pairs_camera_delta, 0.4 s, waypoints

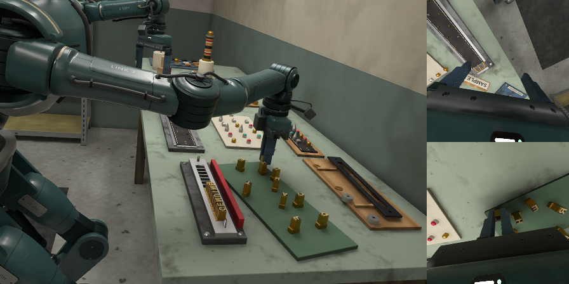R 133 41 953, -14 92 36, 19 38 -90, 13. L -209 -247 1276, -15 92 36, -82 -32 47, 110. Base. Camera 1201, 14 -92 -36

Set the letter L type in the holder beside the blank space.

R: position x=-1 y=-19 z=-12 rotation rx=+0.3 ry=-2.3 rz=-0.9 grip=-5 | base forward=+0 left=+0 turn_left=+0.0
